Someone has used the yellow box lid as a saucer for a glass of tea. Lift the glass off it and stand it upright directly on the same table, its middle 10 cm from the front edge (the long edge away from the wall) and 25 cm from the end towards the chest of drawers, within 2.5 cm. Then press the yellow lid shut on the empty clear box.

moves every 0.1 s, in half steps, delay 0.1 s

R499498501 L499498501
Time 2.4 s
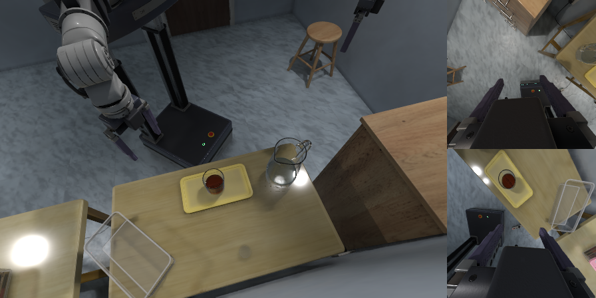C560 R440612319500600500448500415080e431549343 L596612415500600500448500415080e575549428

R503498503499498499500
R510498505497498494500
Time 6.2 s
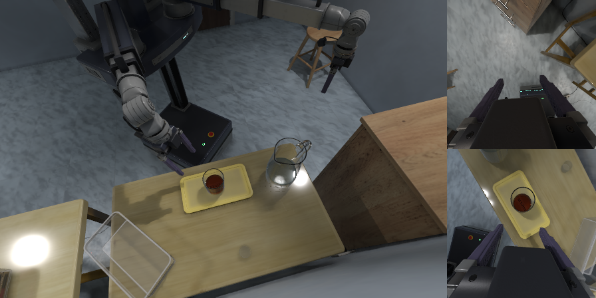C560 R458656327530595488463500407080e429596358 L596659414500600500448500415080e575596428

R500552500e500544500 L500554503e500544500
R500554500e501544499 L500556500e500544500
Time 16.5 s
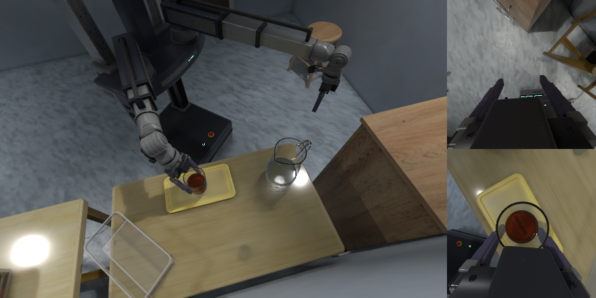C560 R460683320533594487464500407074e430624352 L596687414500600500448500415080e575624428

R541496511500490500500
R556496516500488500500
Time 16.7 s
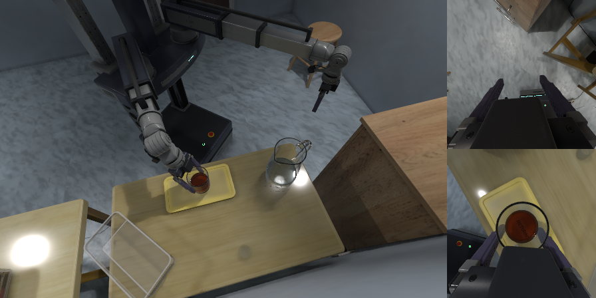C560 R463683321533594488466500406074e432624352 L596687415500600500448500415080e575624428

R570496519500486500500
R577496521500484500500
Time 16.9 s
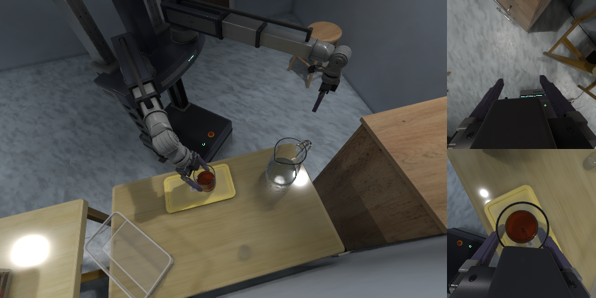C560 R470683323533594490471500404074e437624352 L596687415500600500448500415080e575624428

R580496521500482500500
R580496521500482500500
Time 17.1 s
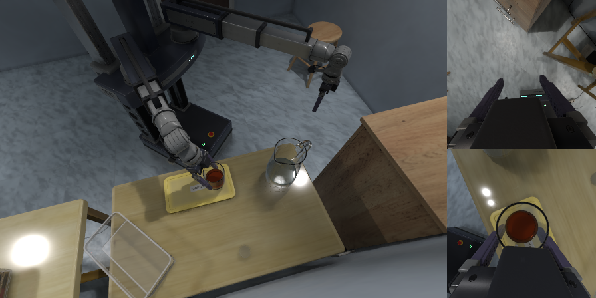C560 R479683325533594492477500403074e443624352 L596687414500600500448500415080e575624428

R579496519500484500500
R579496519500484500500
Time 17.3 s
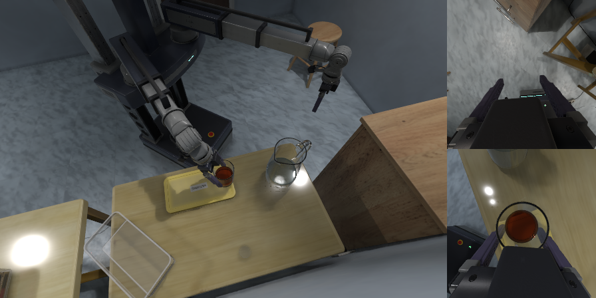C560 R488684327534594494484500401074e451624352 L596687414500600500448500415080e575624428

R574494521501484499500
R563494517501486499500
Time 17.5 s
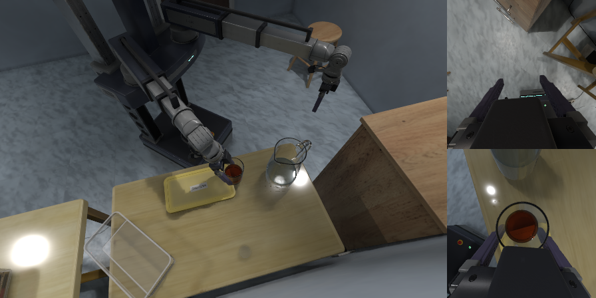C560 R497684329534594496490500401074e458624352 L596687415500600500448500415080e575624428

R548496513500490500500
R531496509500492500500
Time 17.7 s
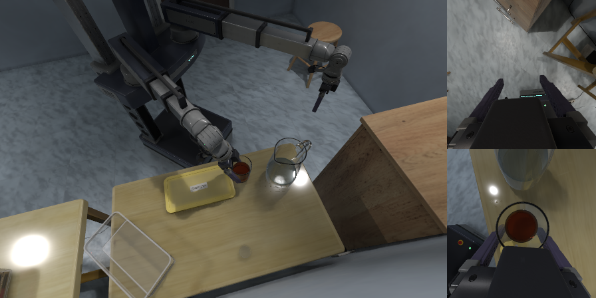C560 R503684331534594498494500400074e464624351 L596687415500600500448500415080e575624428

R517496506
R508496503499498499500
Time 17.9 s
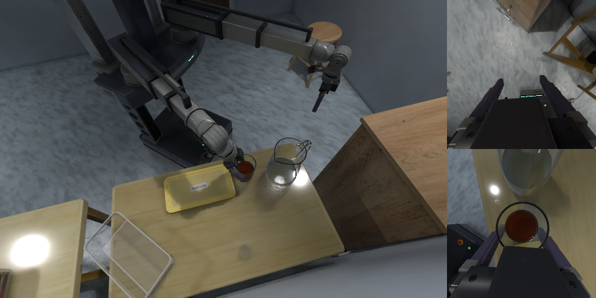C560 R506684331534594499497500400074e468624351 L596687415500600500448500415080e575624428

hold
R499496501
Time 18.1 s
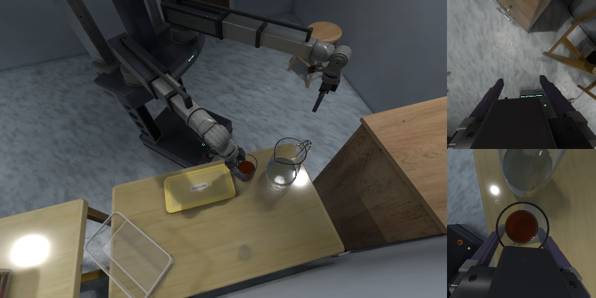C560 R507684332534594499497500400074e469624351 L596687415500600500448500415080e575624428

hold
L500498500
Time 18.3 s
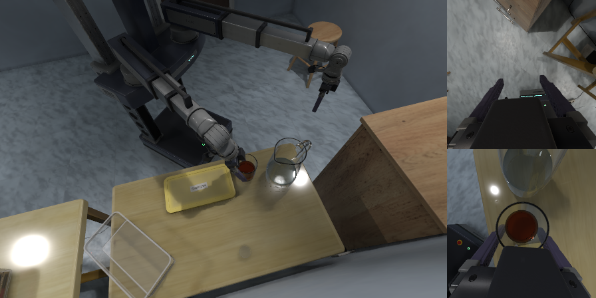C560 R507683332534594499498500400074e469624352 L596687415500600500448500415080e575624428

R499506501e500510500 L500508500e500510500
R499520501e500524500 L499522501e500524500
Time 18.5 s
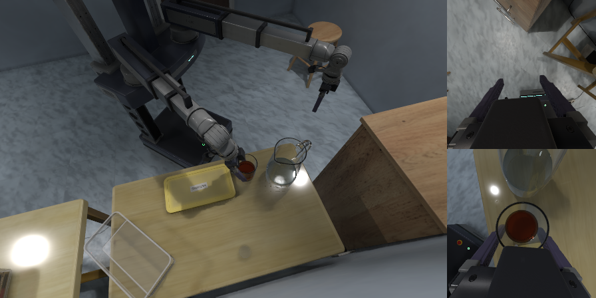C560 R507684332535594499497500400074e469624352 L596687414500600500448500415080e575624428

R499528501e501532499 L499530501e500532500
R500524500e501528499 L499524501e500528500
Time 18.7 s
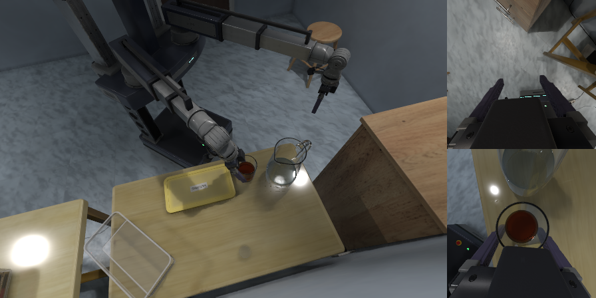C560 R507687332535594499497500400074e469627352 L596691414500600500448500415080e575627428

Re501514499 L499512501e500514500
Le500504500
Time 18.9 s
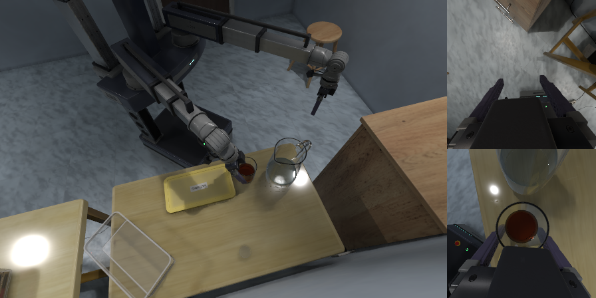C560 R507689332535594499497500400074e469630352 L596693414500600500448500415080e575630428

L500498500
hold
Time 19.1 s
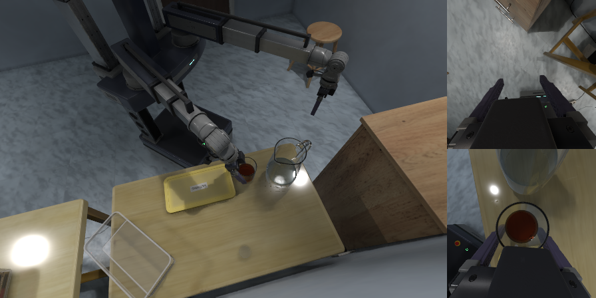C560 R507689332534594499497500400074e469630351 L596693414500600500448500415080e575630428

hold
R499500501500500500510
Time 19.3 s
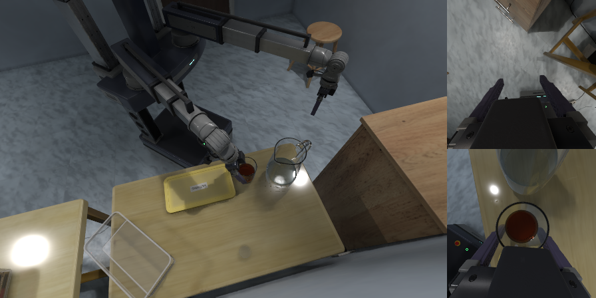C560 R507689332534594499497500400074e469630351 L596693414500600500448500415080e575630428

hold
hold
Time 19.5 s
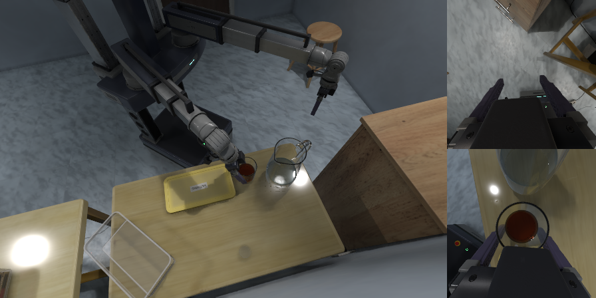C560 R507689332535594499497500400074e469630351 L596693414500600500448500415080e575630428

hold
R496498501
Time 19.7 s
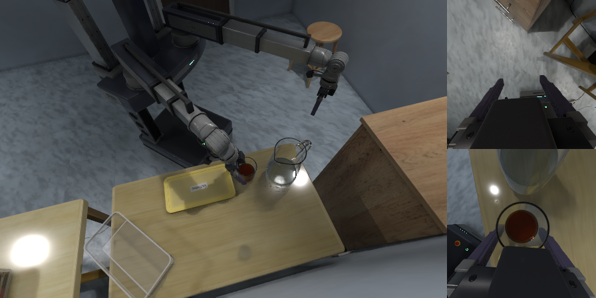C560 R507689332534594499497500400080e469630351 L596693414500600500448500415080e575630428

R487498501
R473498501
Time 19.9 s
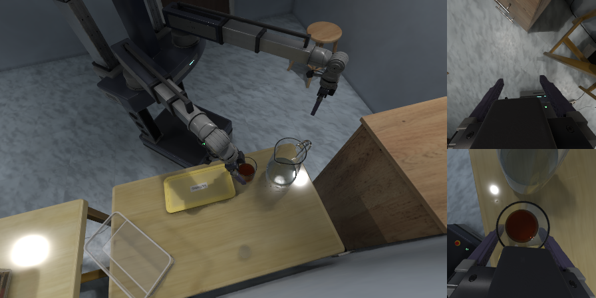C560 R506689332534594499497500400080e469630351 L596693414500600500448500415080e575630428

R459498503
R442498505500500503500
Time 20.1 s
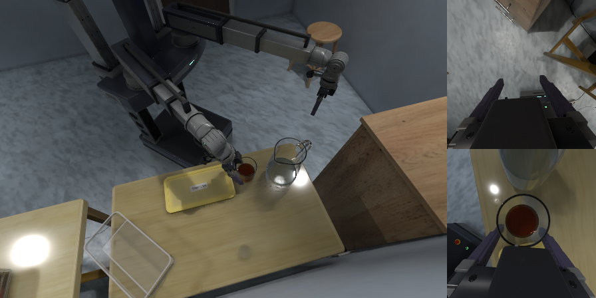C560 R503689332534594499498500400080e466630352 L596693414500600500448500415080e575630428

R428500505498498504500
R418504506495494510460
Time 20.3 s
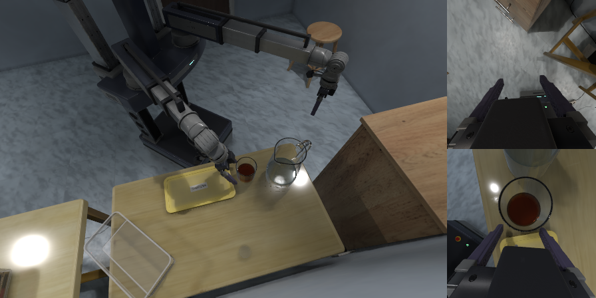C560 R496690332533594499498500400080e461630353 L596693414500600500448500415080e575630428

R408508510494488517460
R403510514492484524460
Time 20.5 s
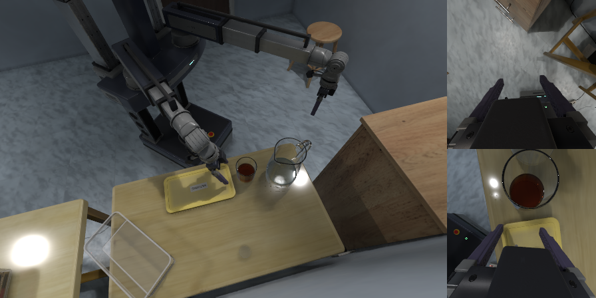C560 R487690333530596498501498400080e455630354 L596693414500600500448500415080e575630428

R398510514488482528500
R402508515486482529460
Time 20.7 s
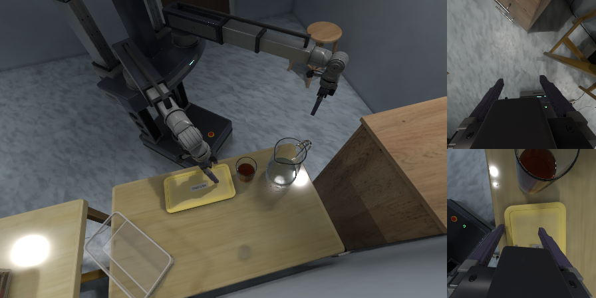C560 R476692334521598496508495400071e450630357 L596693414500600500448500415080e575630428

R412504514486482526460
R430500511489486521461
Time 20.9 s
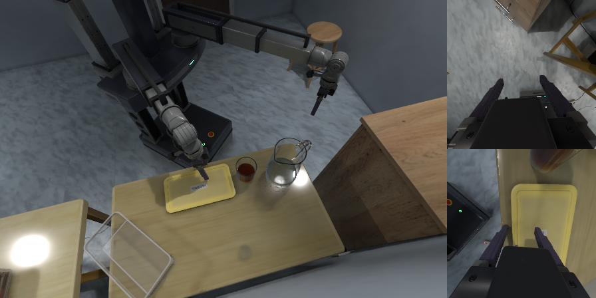C560 R466693336511599492515491402053e446630361 L596693414500600500448500415080e575630428

R455498507494490514500
R474498505497494508500
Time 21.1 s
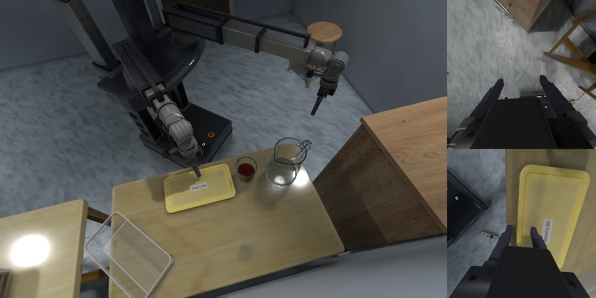C560 R459693337505599489521489403035e442630364 L596693414500600500448500415080e575630428

hold
hold
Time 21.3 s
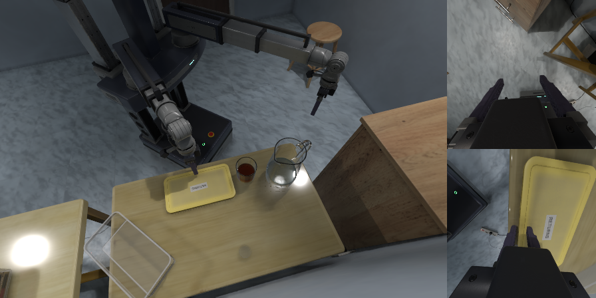C560 R457693337503599489523488403019e441630365 L596693414500600500448500415080e575630428

hold
hold
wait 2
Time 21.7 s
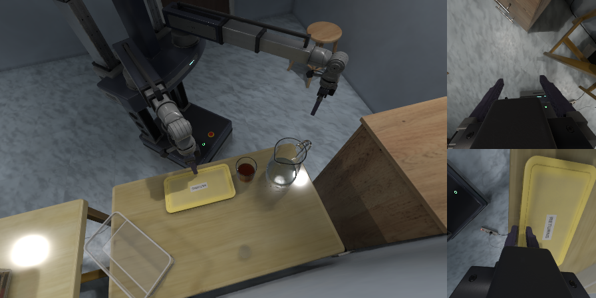C560 R457693337503599489523488403019e441630366 L596693414500600500448500415080e575630428

R500500500 L501500501
R500502500 L501502501
R499504501 L499504501
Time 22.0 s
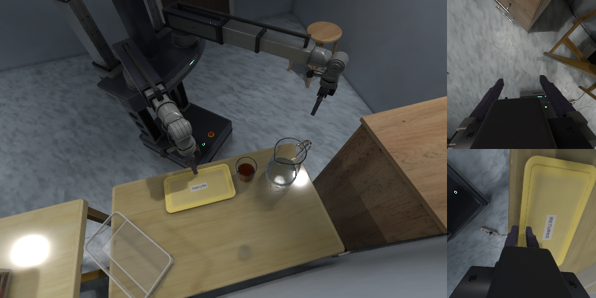C560 R457693337503599489523488403019e441631366 L596693415500600500448500415080e575631428

R499504501 L499504501
R500506500 L500506500
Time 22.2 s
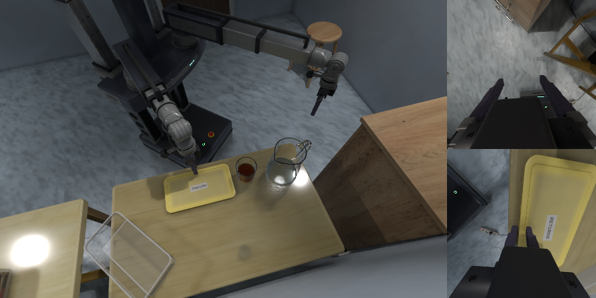C560 R457694337503599489523488403019e441631366 L596694415500600500448500415080e575631428

R500506500 L500506500
R500506500 L500508500
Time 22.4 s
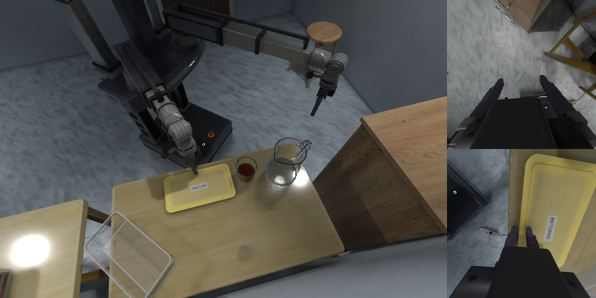C560 R457695337503599489523488403019e441632365 L596695415500600500448500415080e575632428

R499506501 L499506501
R499506501 L499506501
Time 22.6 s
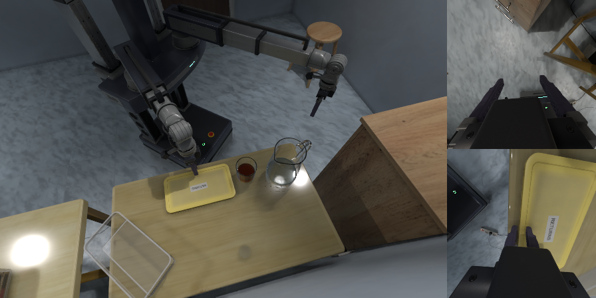C560 R457695337503599489523488403019e441633365 L596696415500600500448500415080e575633428

R500504500 L500506500
R500498500e500498500 L501496499e500498500
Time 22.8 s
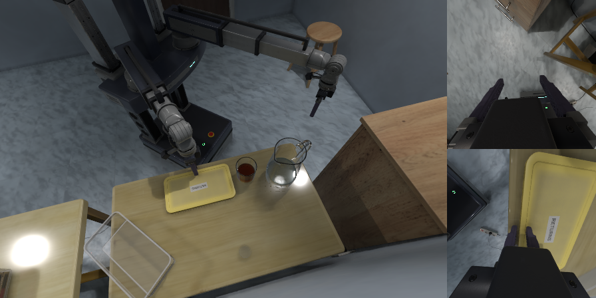C560 R457696337503599488523488403020e441634366 L596696415500600500448500415080e575634428

hold
L500496500
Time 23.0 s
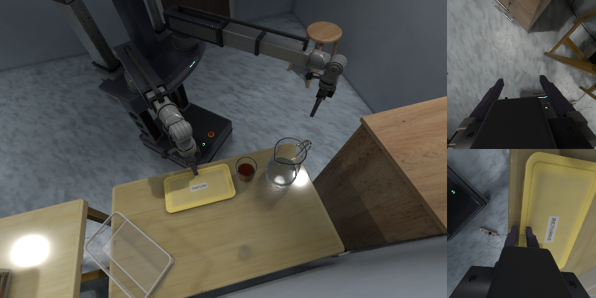C560 R457696337503599488523488403019e441634366 L596696415500600500448500415080e575634428

L499498501
hold
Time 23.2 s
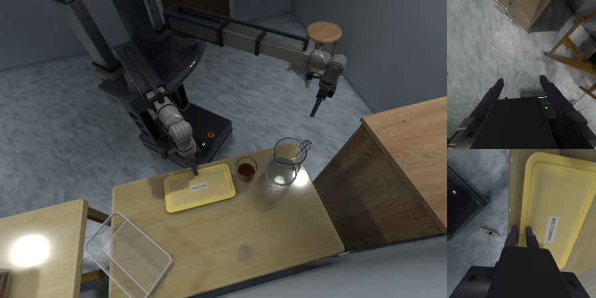C560 R457696337503599488523488403019e441633366 L596696415500600500448500415080e575633428

R500498500500500500481
hold
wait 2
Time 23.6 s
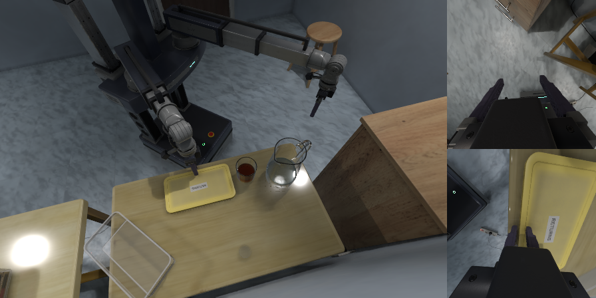C560 R457696337503599488523488403019e441633366 L596696415500600500448500415080e575633428

hold
hold
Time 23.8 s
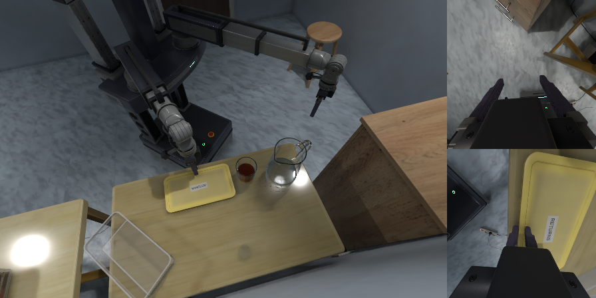C560 R457696337503599488523488403012e441633366 L596696415500600500448500415080e575633428

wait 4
R500496500 L500496500
R500484500e500486500 L500484500e500486500
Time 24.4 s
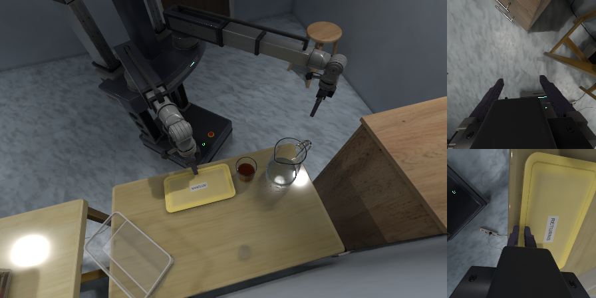C560 R457695337503599488523488403012e441633366 L596696415500600500448500415080e575633428

R499468501e500470500 L500468500e500470500
R499452501e499460501 L499452501e500460500
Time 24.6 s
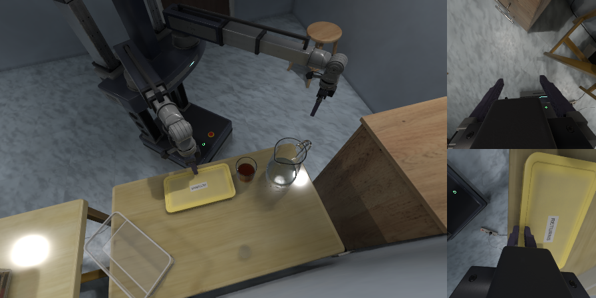C560 R457694337503599489523488403012e441632365 L596694414500600500448500415080e575632428

R499442501e498456504 L499442501e500456500
R500440500e498456504 L500440500e500456500
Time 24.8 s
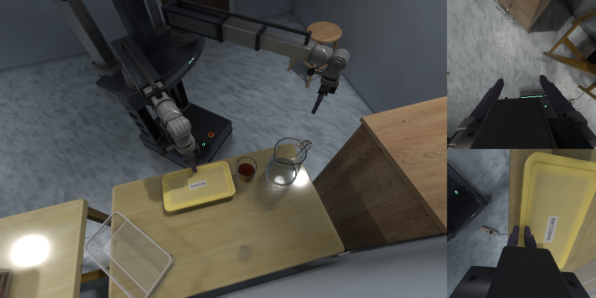C560 R457689337503599488523488403012e441628366 L596689415500600500448500415080e575628428

R500442500e500456503 L500442500e500456500
R500440500e500456500 L500440500e500456500
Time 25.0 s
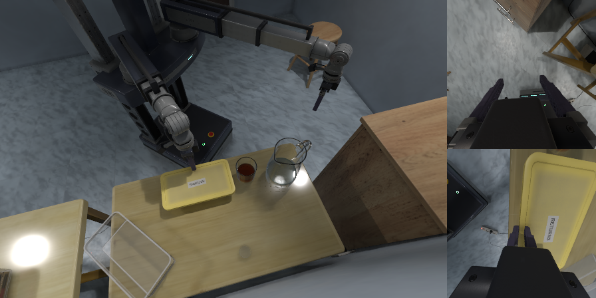C560 R457684337503599488523487403012e441623366 L596684415500600500448500415080e575623428

R499442501e499456501 L499440501e500456500
R499442501e500456500 L499440501e500456500
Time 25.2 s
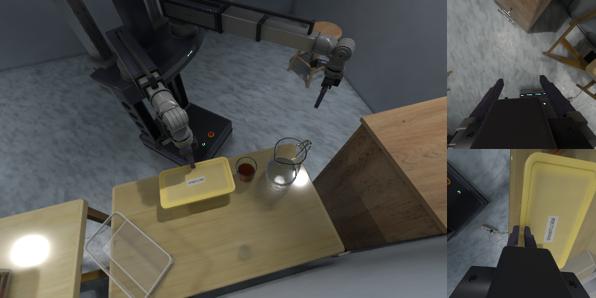C560 R457679337503599488523487403012e441618366 L596679414500600500448500415080e575618428

R500448500e501456499 L500448500e500456500
R500460500e502462496 L501460501e500462500
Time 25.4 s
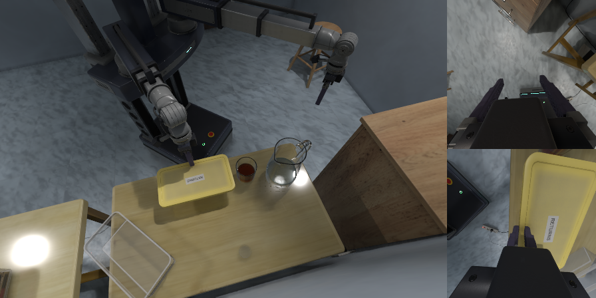C560 R457674337503599488523488403012e441613366 L596674415500600500448500415080e575613428

hold
hold
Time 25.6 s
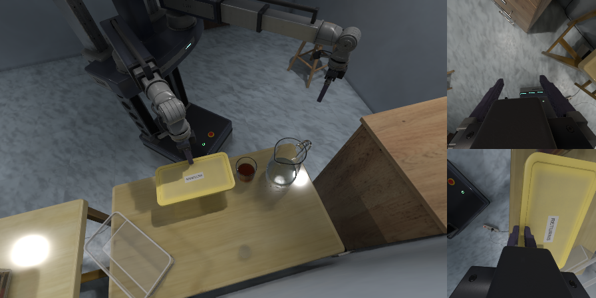C560 R457670337503599488523488403012e441608366 L596670415500600500448500415080e575608428

hold
hold
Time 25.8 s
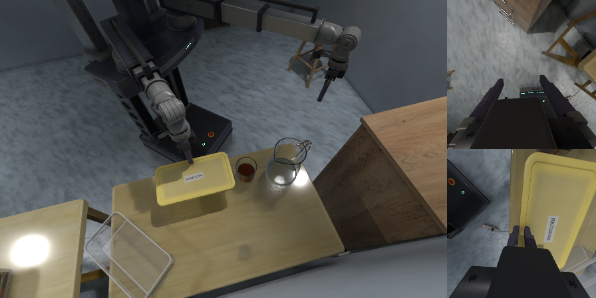C560 R457670337503599488523488403012e441608365 L596671415500600500448500415080e575608428

hold
R496498496500502500500
R492498488500506500500
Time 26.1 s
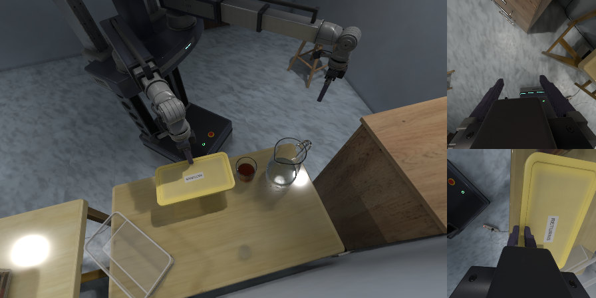C560 R457670337503599488523488403012e441608365 L596671415500600500448500415080e575608428

R484498474500512500500
R474498461500516500500
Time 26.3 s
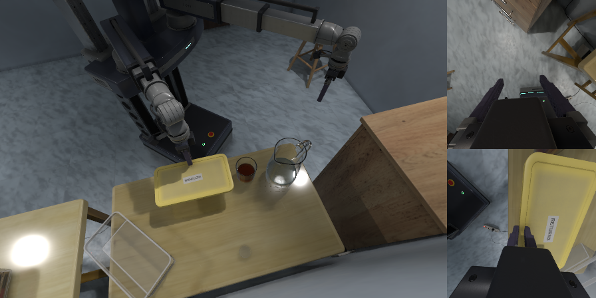C560 R455670335502599489520488403012e441608364 L596671415500600500448500415080e575608428

R468498448500520500500
R461498438499526501500
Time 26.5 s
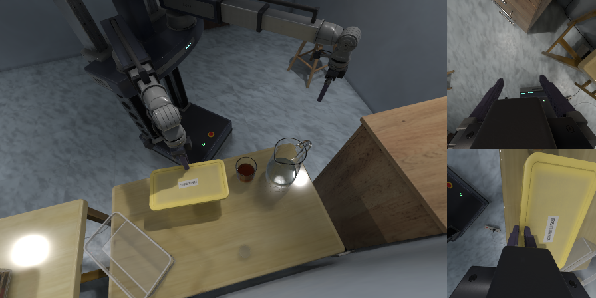C560 R452670330502599489513489402012e439608360 L596671415500600500448500415080e575608428

R457498431499528501500
R457498428499528501500
